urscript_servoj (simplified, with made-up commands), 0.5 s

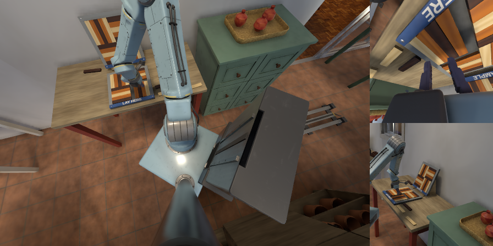R joints 56 40 48 131 -89 48 -69, 425 -164 82, 4 -22 -97, 95 31 -3, 30. Torso joints 483. Camera -33 136 685, 17 -32 -93, -88 -48 0
servoj([0.9741, 0.7055, 0.8332, 2.2904, -1.5609, 0.8460, -1.1979])
rq_move(149)
set_torso([0.483])

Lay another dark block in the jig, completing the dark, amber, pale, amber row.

servoj([1.1434, 0.6882, 0.8301, 2.3099, -1.4613, 0.7476, -1.0045])
